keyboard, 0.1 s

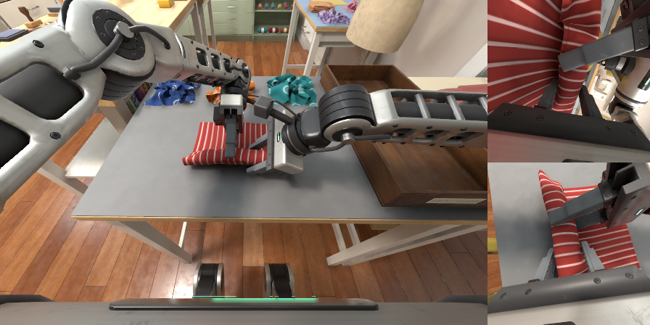R 23 316 252, -55 79 26, 8 -26 96, 48. L -29 309 257, -3 44 -90, -2 -90 -44, 41. Base. Head 0 53. Camera 347, 0 80 61, 100 0 0

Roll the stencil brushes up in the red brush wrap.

R> x4 L> x4
